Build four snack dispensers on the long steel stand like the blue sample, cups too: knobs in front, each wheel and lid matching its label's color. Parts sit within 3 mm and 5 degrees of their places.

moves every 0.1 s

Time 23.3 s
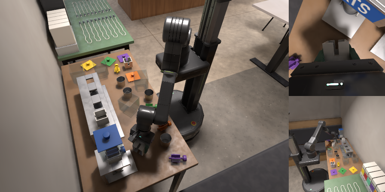C549 R492715356488597477412500547058e531590423

R503498506500482500500
R503499506500481500500
R502500506500481500500
R502500506500482500500
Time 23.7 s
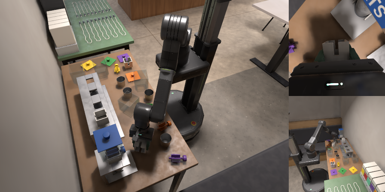C549 R493715358495597475402500521058e529588425

R503499506500482500500
R503499506500482500500
R503500506500481500500
R502501505500481500500
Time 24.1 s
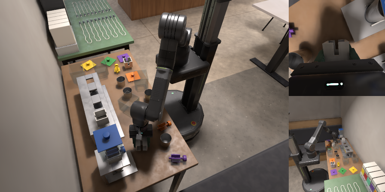C549 R494715360502597474400500493058e527588426

R502501506500482500500
R503501506500484500500
R503502506500486500500
R502504504500489500500
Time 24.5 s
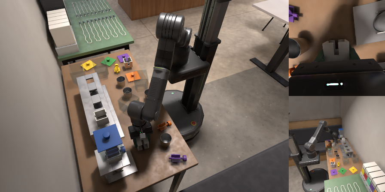C549 R495716362508597476405500469058e525588426

R501506503500492500500
R501504503500496500500
hold
R500498501
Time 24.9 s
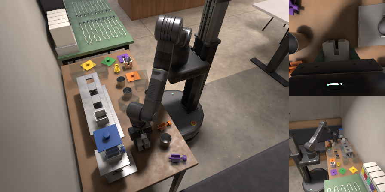C549 R495719363510597477408500462058e524590426

hold
hold
hold
R501500501
R501502501
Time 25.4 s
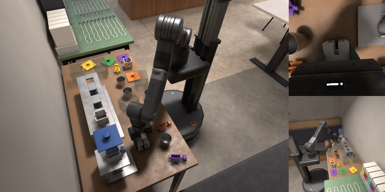C549 R495719363510597476408500462058e524590425

R500504501
R500505501
R500505501
R501503501
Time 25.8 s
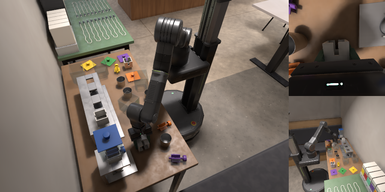C549 R495721363510597477408500462058e524592424

R501501501
hold
hold
R500500502500499500524
hold
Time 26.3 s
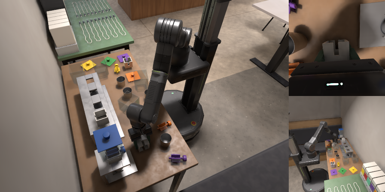C549 R495721363510597477408501461058e523592424

hold
hold
hold
hold
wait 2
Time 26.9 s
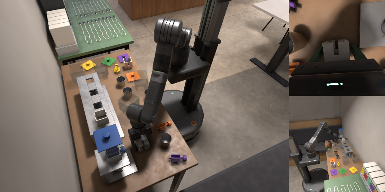C549 R495722363510597477408500461082e523592424

R500491501
R500483502501500500500
R500478503505500502500
R500478503510500504500
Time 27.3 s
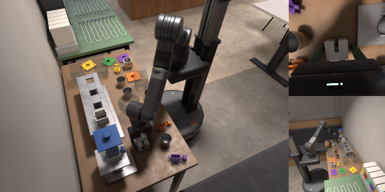C549 R495716363509597480408501461082e525589426

R500481502513500506500
R500485502515500507500
R501486501516500507500
R501486500516500507500
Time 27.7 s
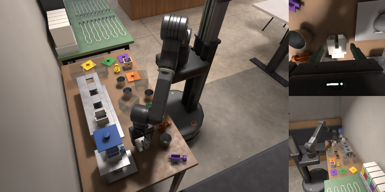C549 R495709364500600501408501461082e530589424

R501487498516500507500
R502489496516500507500
R504493494516500507500
R504497493516500507500
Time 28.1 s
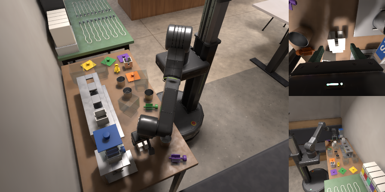C549 R496704362490596525408500461082e534598418

R504500494515500507500
R503503495513500506500
R503506496510500504500
R502508498506500503500
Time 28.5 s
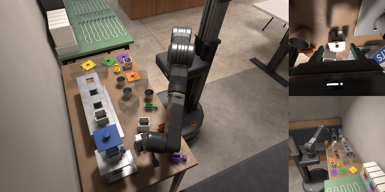C549 R497705359482589542408500461082e537612410

R502505500
hold
R500498501500500500500
hold
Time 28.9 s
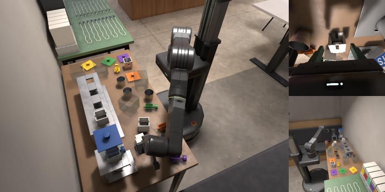C549 R497707358481587546408500462082e538615409

hold
hold
hold
R500506503
R498514506
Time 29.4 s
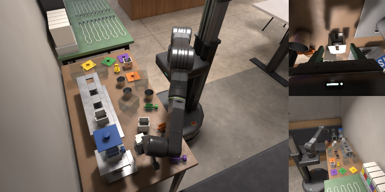C549 R497708359481587545408500461082e538615409

R497520509
R496523510
R497520509
R498514508
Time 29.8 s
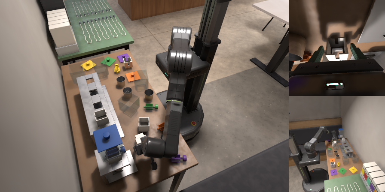C549 R496718362481587546408500462082e536618408

R499507504
hold
R500499501
R500499502500500500465
hold
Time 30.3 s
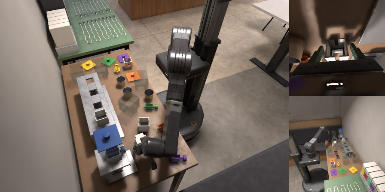C549 R495720363481587546408500462082e536619408

R501499501
hold
hold
hold
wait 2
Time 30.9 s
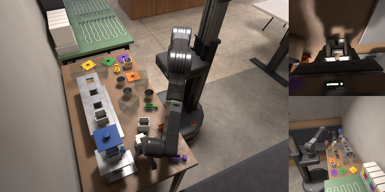C549 R495720363481587546408500462058e536619408

R500490501
R500479502499501500500
R499466503496504499500
R498460504493507497500
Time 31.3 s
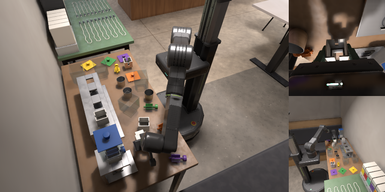C549 R495709363484589543406499465058e535612411

R496462504490510496500
R496468504488513496500
R495473504487514497500
R494475504487513498500
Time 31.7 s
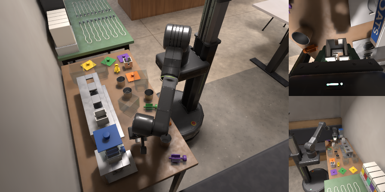C549 R493697365495596528401500483058e532596419

R493475505487513498500
R493475505487513499500
R492476505487513500500
R491476506487513500500
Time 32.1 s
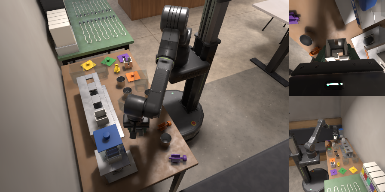C549 R489687366500600509400499503058e529582429

R490476506487513500500
R489476507486514501500
R489477507487514502500
R488477508487513503500
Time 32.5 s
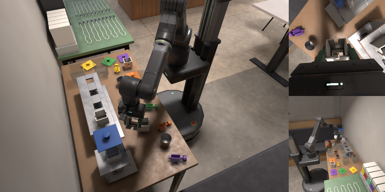C549 R484677369498599489403500524058e528571441

R487477508487513504500
R486477508487513505500
R485477509488513505500
R485477509488513505500
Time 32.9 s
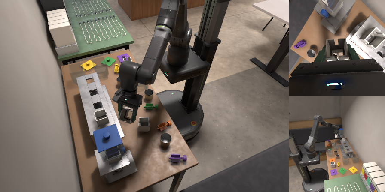C549 R478667372487595472410500543058e530562451

R485478510488513506500
R484478511488513507500
R483479511489513508500
R483479512490514508500
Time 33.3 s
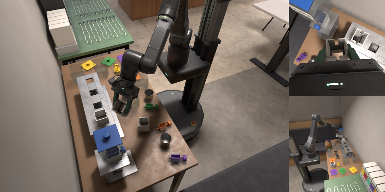C549 R470658376470587461420500560058e533556461

R483479512490514509500
R482479513490513509500
R481481514490513510500
R480481515490513510500
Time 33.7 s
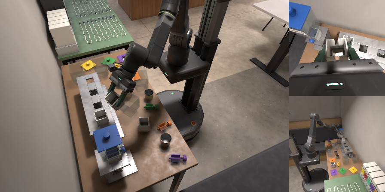C549 R462650382450575457434499575058e534553467

R481483515491513510500
R480483515492513510500
R479484516492513511500
R477485518492513512500
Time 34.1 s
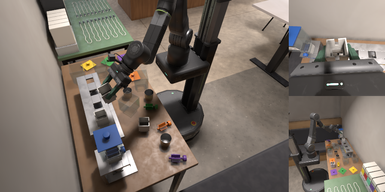C549 R454644387434563460448499585058e532552471

R472488523493512511500
R466493529494511510500
R464507530497507507500
R467523528
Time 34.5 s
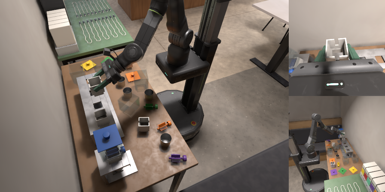C549 R439644400420550467462499592058e525552474

R475537522
R483546515499500500500
R491548508
R496544505
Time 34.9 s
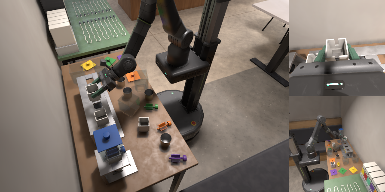C549 R432664405420549467462500592058e510560470

R499533503
R500522502
R501511501
hold
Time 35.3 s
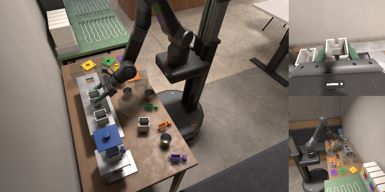C549 R432673406420549466462500592058e504565466

R501499501
hold
R500500501
R501505500
R501511500
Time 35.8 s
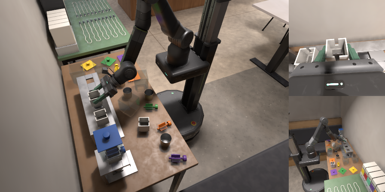C549 R432674406420549466462500592058e503566465

R501514500
R501512501
R501511502
R500512501
